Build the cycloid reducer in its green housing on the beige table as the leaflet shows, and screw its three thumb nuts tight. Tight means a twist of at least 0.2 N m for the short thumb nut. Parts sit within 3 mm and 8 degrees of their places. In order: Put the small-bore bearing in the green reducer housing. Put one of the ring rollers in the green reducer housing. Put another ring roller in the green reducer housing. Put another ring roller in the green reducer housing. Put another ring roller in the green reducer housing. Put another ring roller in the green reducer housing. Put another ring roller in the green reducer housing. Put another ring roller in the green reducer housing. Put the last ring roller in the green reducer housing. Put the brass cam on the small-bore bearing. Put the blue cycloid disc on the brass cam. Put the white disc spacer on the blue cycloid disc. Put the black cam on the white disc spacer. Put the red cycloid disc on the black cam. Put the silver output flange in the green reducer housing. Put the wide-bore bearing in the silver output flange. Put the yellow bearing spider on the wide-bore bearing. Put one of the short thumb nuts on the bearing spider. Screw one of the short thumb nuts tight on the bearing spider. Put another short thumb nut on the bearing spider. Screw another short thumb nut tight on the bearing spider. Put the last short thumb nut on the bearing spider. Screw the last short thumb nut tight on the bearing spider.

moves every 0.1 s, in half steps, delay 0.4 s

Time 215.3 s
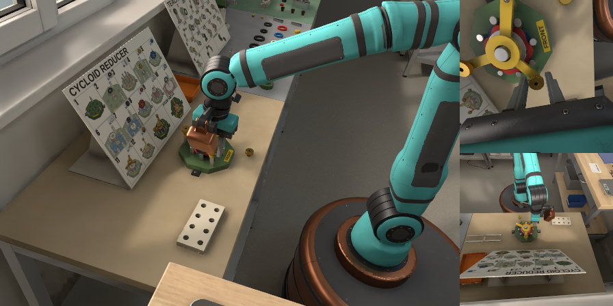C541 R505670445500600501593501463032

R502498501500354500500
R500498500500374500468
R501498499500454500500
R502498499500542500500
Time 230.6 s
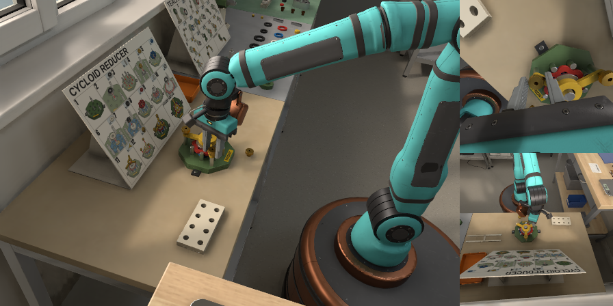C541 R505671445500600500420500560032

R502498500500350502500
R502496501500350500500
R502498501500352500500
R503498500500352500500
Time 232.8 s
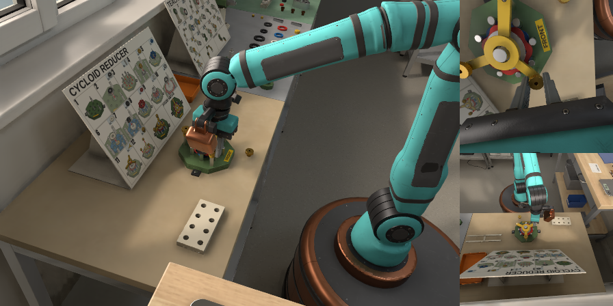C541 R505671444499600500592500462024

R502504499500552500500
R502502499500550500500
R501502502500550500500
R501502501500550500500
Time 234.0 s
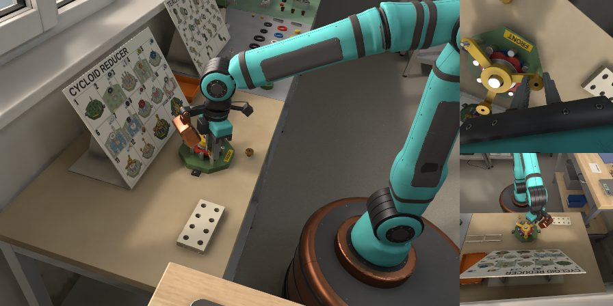C541 R505671444500600500543500409024

R502500500500550500500
R502500500500552500500
R502500500500552500500
R504500500500552500500
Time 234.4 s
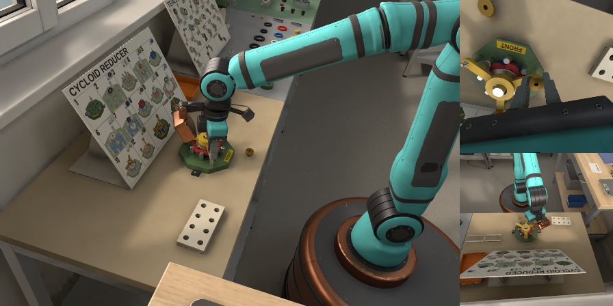C541 R505671444500600500516500401024

R504500500500552500500
R502500500500550500500
R502500499500550500500
R504500501500552500500
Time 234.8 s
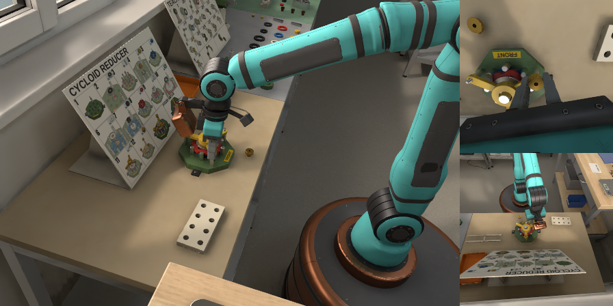C541 R505671445500600500489500401024

R504500500500552500500
R504496500500552500500
R504492500500552500500
R502492499500552500500
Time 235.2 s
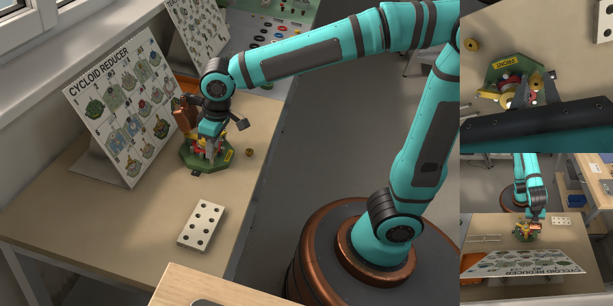C541 R505671445500600500462500407024

R502492499500548500500
R501492501500534500500
hold
hold
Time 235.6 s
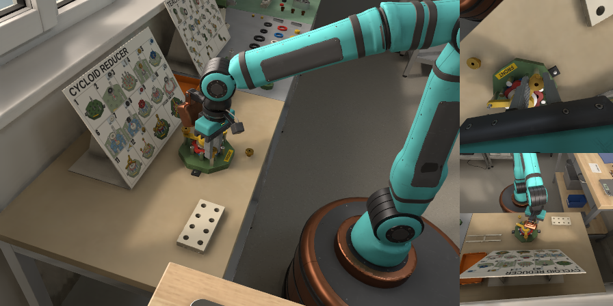C541 R505671445500600500438500422025

hold
hold
R502494501500502500512
hold
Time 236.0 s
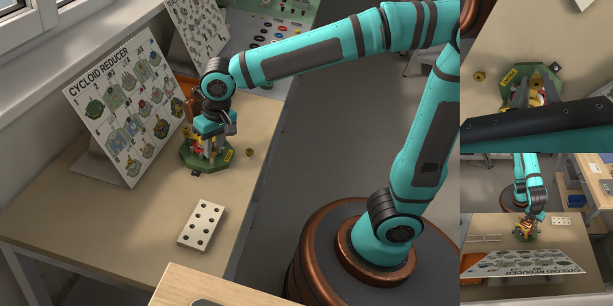C541 R505671444500600500423500437024

hold
hold
R503494500500498500504
R506474502500488500500
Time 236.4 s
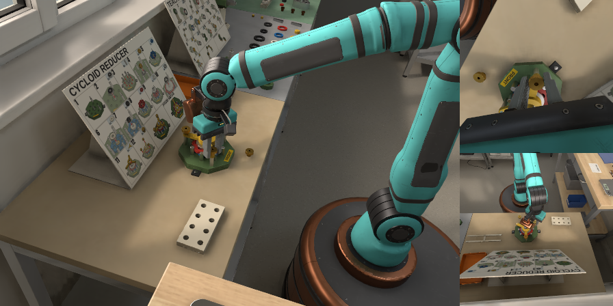C541 R505671445500600500422500437036

R512452507500474500500
R529444519500448500500
R546450530500420500500
R558472539500394500500
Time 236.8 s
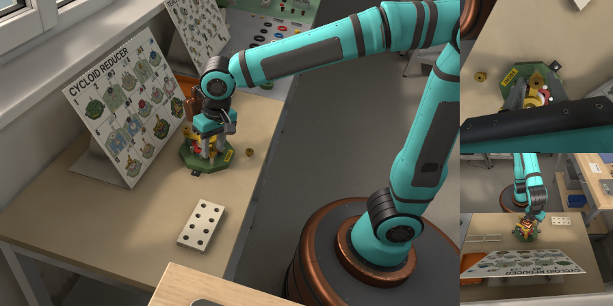C541 R505671445500600500422500438040

R563496542500378500500
R562516541500370500500
R560526541500368500500
R558532540500368500500
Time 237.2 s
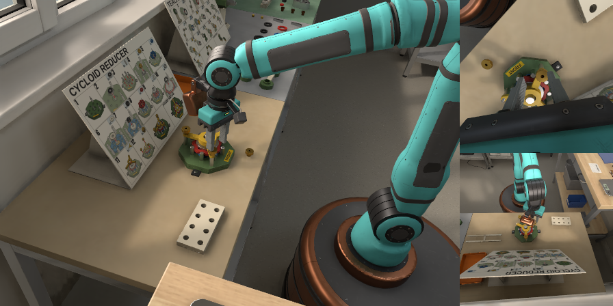C541 R509663447500600500439500421040

R558538540500368500500
R557546540500374500500
R558552538500386500500
R552552534500410500500
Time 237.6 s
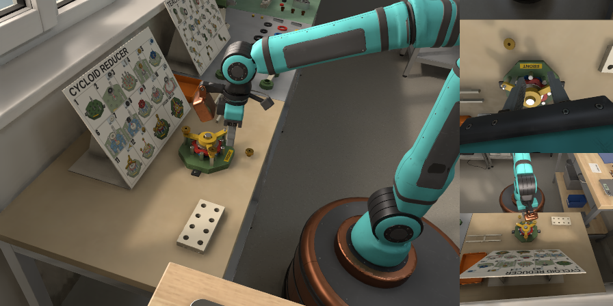C541 R518664454500600500504500400040

R545548528500440500500
R532536520500468500500
R518520512
hold
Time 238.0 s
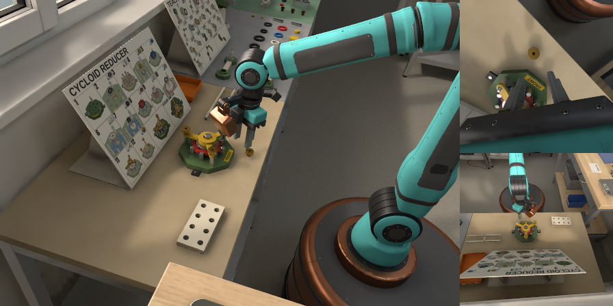C541 R527671460500600500568500427040

hold
hold
R502512499502500499500
R503524501
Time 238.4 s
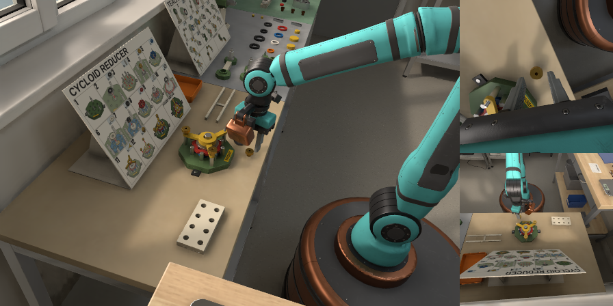C541 R533678464500600499585500448040

R503532501
R503528501
R502518499
hold
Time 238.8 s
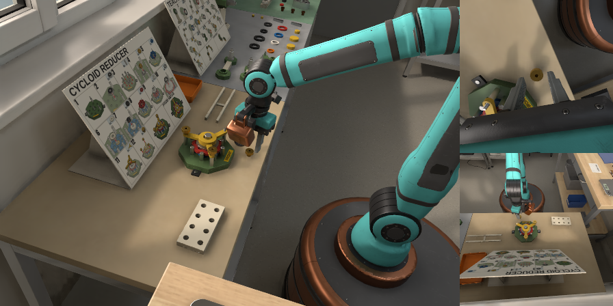C541 R533680464500600500585500448040

hold
R502498499501500502460
hold
hold
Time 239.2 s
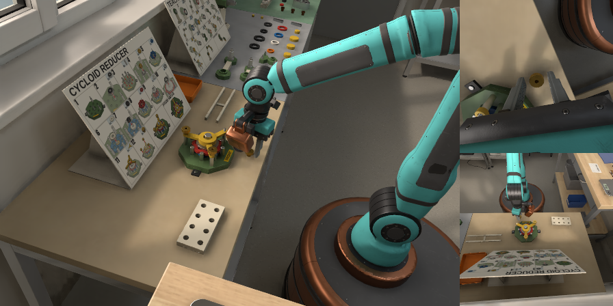C541 R533684464500600500585500448040

hold
hold
hold
R497476502500486500500
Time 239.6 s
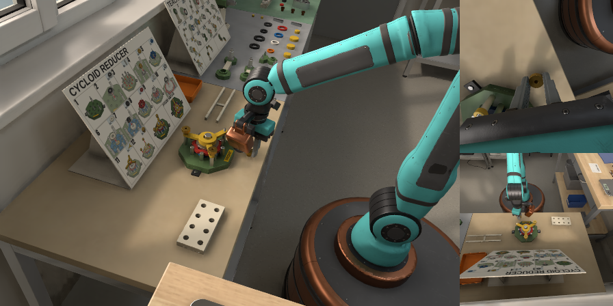C541 R534684464500600501585500448024

R490454504500470500500
R480438510500438500500
R471438513499408498500
R463444516499382498500
R457450518499368498500
R456456518500362500500
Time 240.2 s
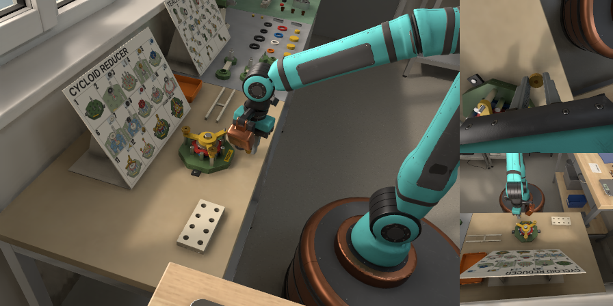C541 R533682464500600501588501453024

R452458520500362500500
R452464521500374500500
R450468521500390500500
R453478521500420500500
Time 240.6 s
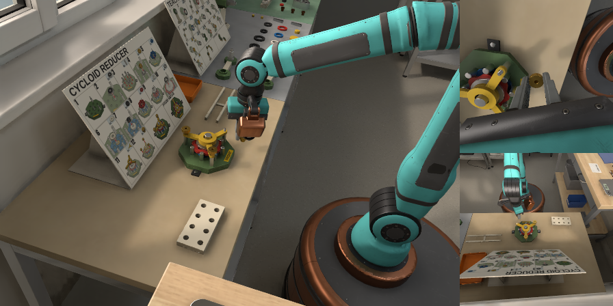C541 R526672467500600500598500519024

R458488517501446501500
R471498511501472502500
hold
hold
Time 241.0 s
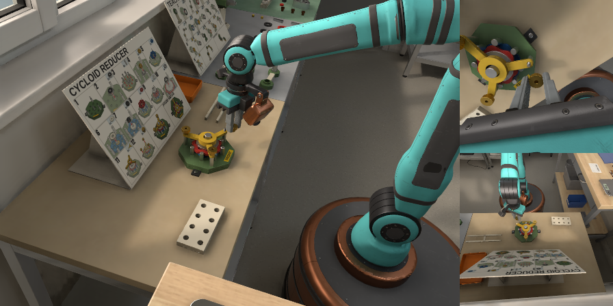C541 R519667470500600500569500573024

R500498500500498500500
hold
hold
hold
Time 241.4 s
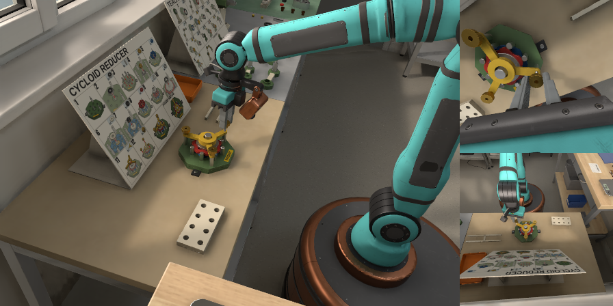C541 R514666472500600500549500587024

hold
R503498501
R503502501
R503504501
R502508499
R502508499
R502508499
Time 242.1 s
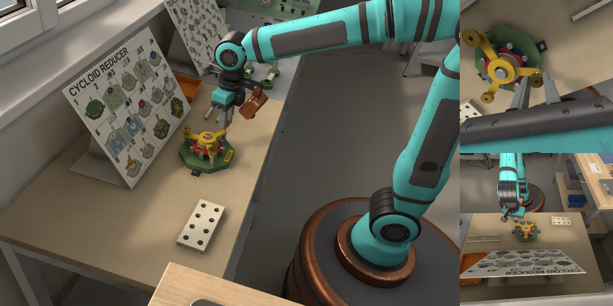C541 R514666473500600500549500587024

R502508499
R502508499
hold
R502498499
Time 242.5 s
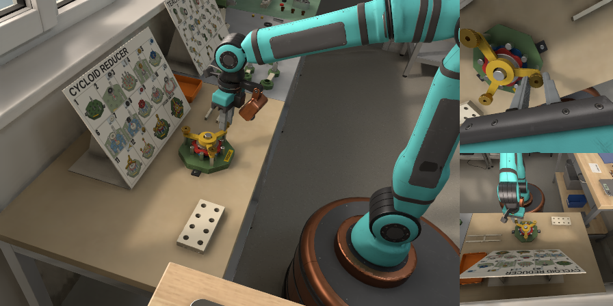C541 R514667473500600500549500587024

hold
hold
hold
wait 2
R502498499500546500500
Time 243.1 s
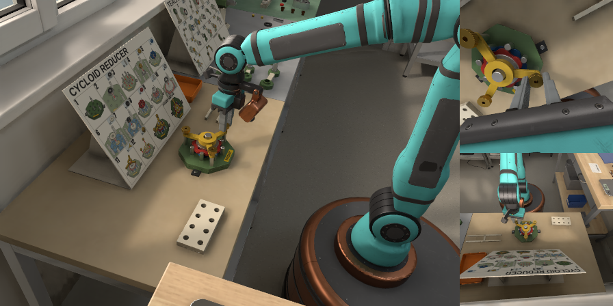C541 R514668473500600500549500587024

R502498499500592500500
R502498499500632500500
R502498499500644500500
R503498500500648500500
R502498501500648500500
R502498501500648500500
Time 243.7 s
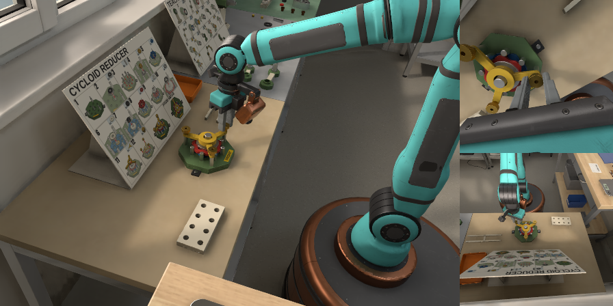C541 R514668473500600500571500570024

R502498500500648500500
R502498500500648500500
R502498499500648500500
R502498499500648500500
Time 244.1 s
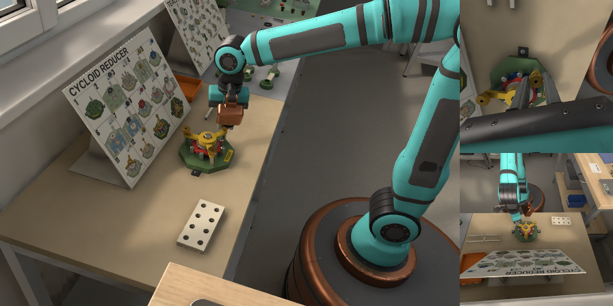C541 R514668473500600500600500495024

R503498500501648501500
R503498499502648501500
R503498499500650500500
R502498500500650500500
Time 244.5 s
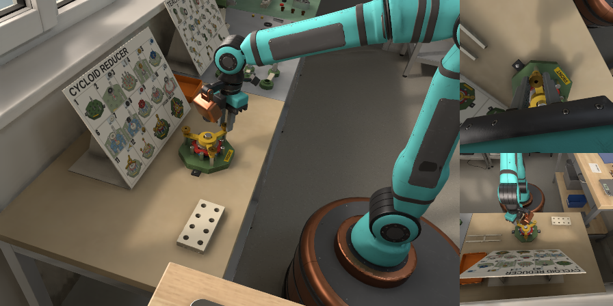C541 R514668473500600500564500423024

R502498500500650500500
R502498500500648500500
R502498499500648500500
R502498499500648500500
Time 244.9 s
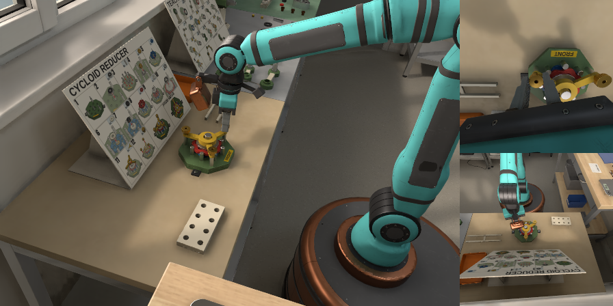C541 R514668473500600500486500401024

R503498500500648500500
R503498499500648500500
R502498499500648500500
R502498498500648500500
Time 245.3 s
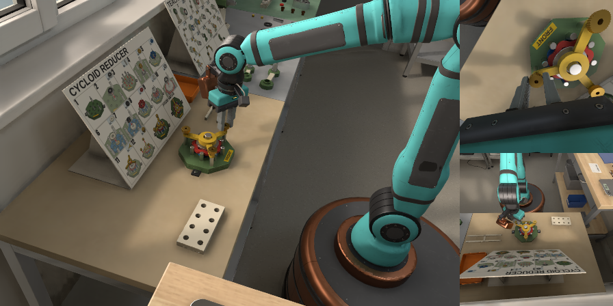C541 R514668473500600500417500444024

R502498498500648500500
R502498499500648500500
R502498499500650500500
R501498499500650500500
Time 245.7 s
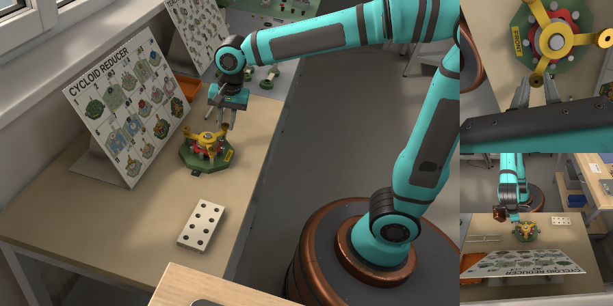C541 R514668473500600500403500523024

R501498498500642500500
R501498498500602500500
hold
hold
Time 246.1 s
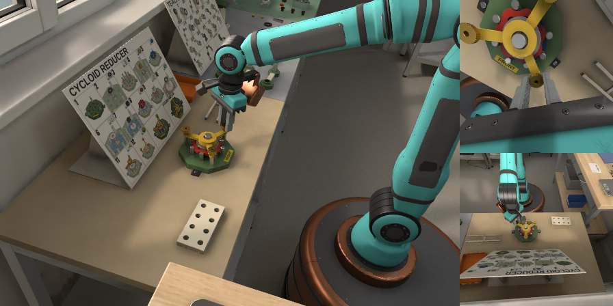C541 R514668473500600500452500588024

R502498500
hold
hold
R502498500500456500510
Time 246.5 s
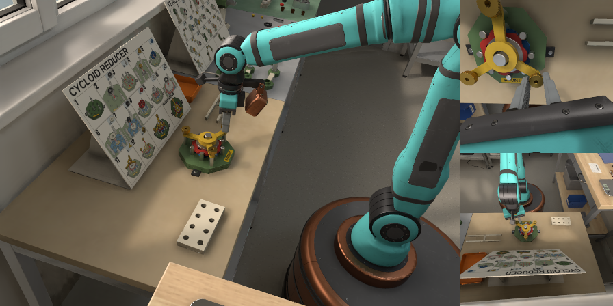C541 R514668473500600500503500600024

R502498500500410500508
R502498500500374500500
R500498498500360500500
R501498498500356500500
R501500498500354500500
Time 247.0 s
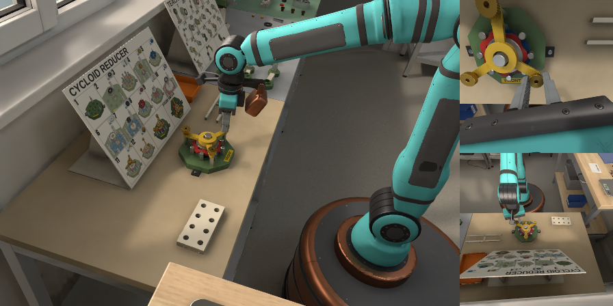C541 R514668473500600500501500600032

R503500500502354501500
R503500500501354502500
R502498499500356500500
R502498500500356500500
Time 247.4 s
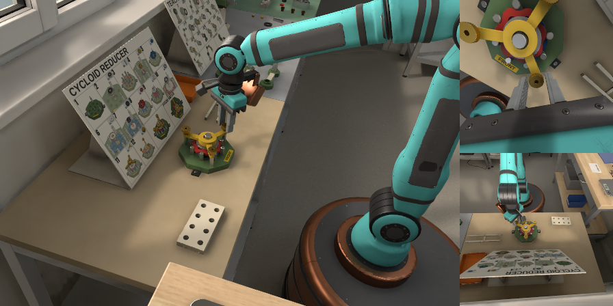C541 R514669473500600500434500575032

R500498500500356500500
R502498500500354500500
R503498499500354500500
R501500498500354500500
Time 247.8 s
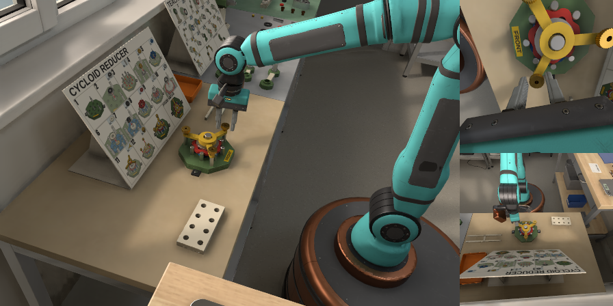C541 R514669473500600500400500503032

R501500499500354500500
R500500500500354500500
R503498501500356500500
R502498500498356500500
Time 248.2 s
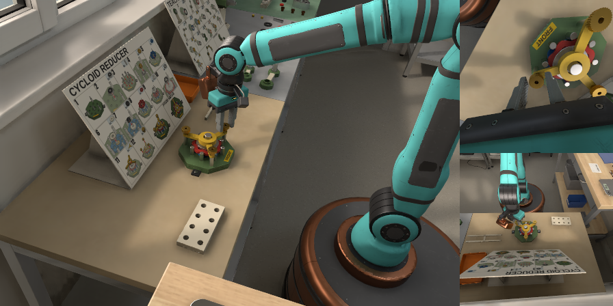C541 R514669473501600500429501430032

R502498500498356500500
R502500500498354500500
R500500500500354500500
R501500498500354500500
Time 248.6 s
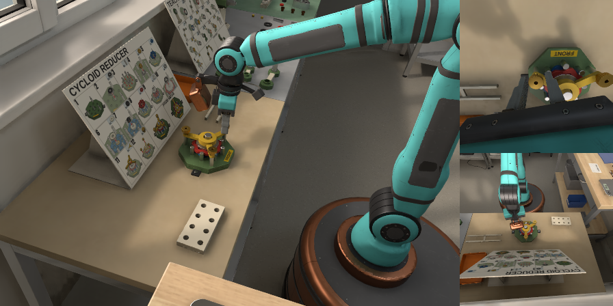C541 R514669473500600501493501400032

R501498499500356500500
R502498499500356500500
R502498499500356500500
R502500500500354500500
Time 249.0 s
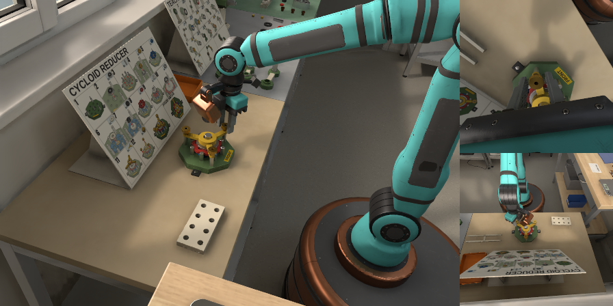C541 R514669473500600500575500433032

R502500500500354498500
R500500500501354498500
R500498500501396498468
R500498500500480500500
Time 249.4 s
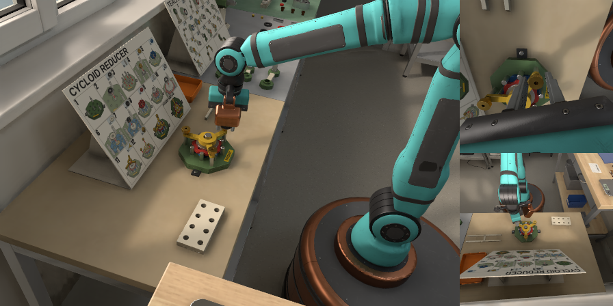C541 R514670473500600500600500508032

R502498499500564500500
R502498499500618500500
R501498499500640500500
R503498499500646500500
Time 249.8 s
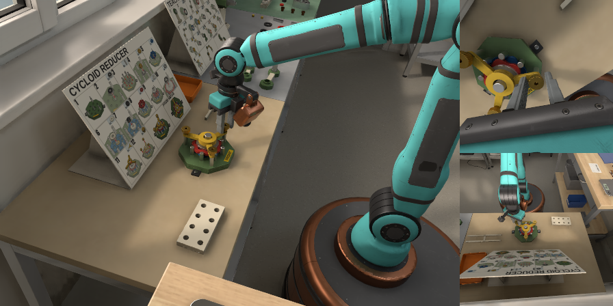C541 R514670473500600500565500576024

R503498499499646502500
R502498500500646502500
R502498500500646502500
R502498500500644500500
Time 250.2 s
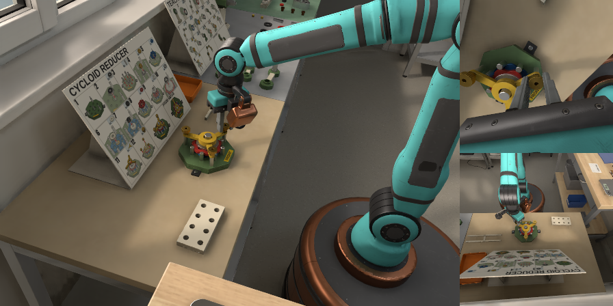C541 R514670473500600500592500539024

R502498499501644502500
R502498499501644502500
R501498499501646501500
R503498499500646500500
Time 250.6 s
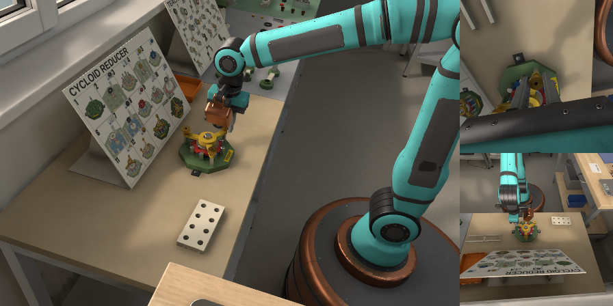C541 R514670473500600500592500460024

R503498499500646500500
R502498500502646500500
R502498500502646500500
R502498499502646499500
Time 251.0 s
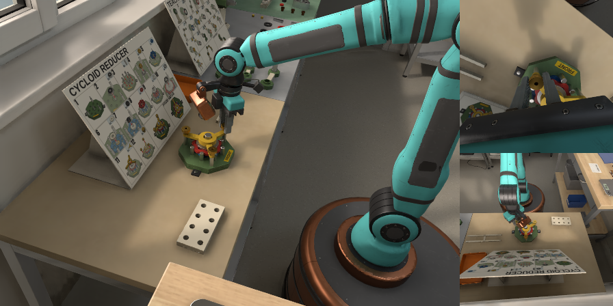C541 R514670473500600500534500406024

R502498499500644500500
R502498499500644500500
R503498500500644500500
R503498499500646500500
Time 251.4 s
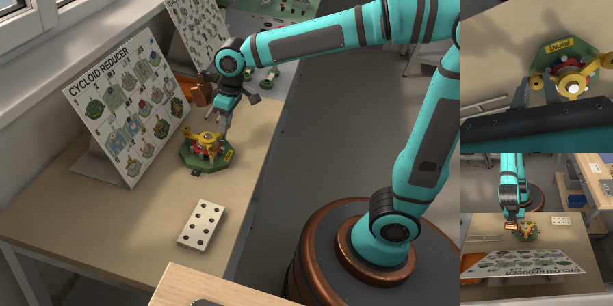C541 R514670473500600500454500411024

R502498499500646500500
R502498500500646500500
R502498500500646500500
R502498499500646500500
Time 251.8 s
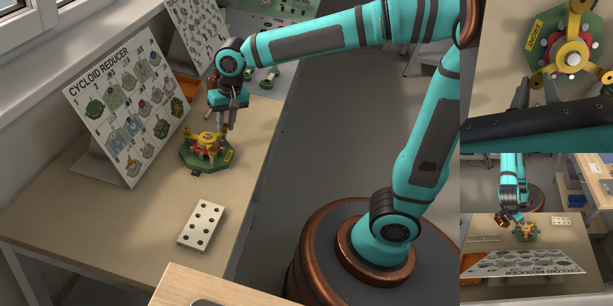C541 R514670473500600500404500472024

R502496499500646500500
R501496499500644500500
R503498500500642500500
R503496499500608500500
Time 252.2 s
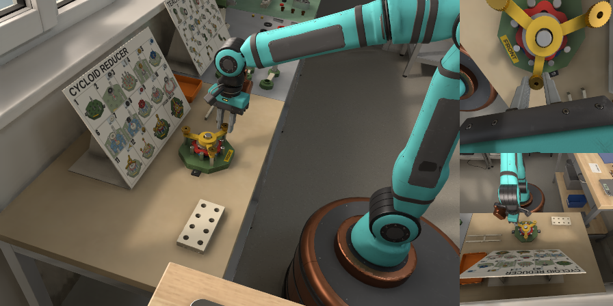C541 R514670473500600500414500551024

R502496500500564500500
R502496500500526500500
hold
hold
